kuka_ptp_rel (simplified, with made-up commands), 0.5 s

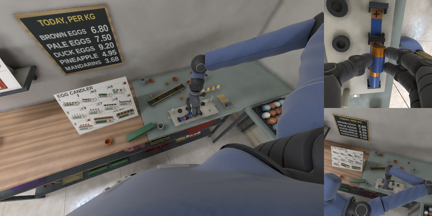R joints 96 55 -123 125 -69 -5 -28, 503 -331 69, -17 -1 -99, -98 -8 17, 18, tips 0 -20 175, 15 20 177, -15 20 178. Torso joints 812. Base. Head -14 56. Camera 124 -26 795, 54 -13 -83, -25 -97 0

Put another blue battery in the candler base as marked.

PTP_REL {A1 -1.48, A2 -0.39, A3 -0.15, A4 -0.99, A5 0.88, A6 -1.03, A7 -0.62}
GRIP(2.8)
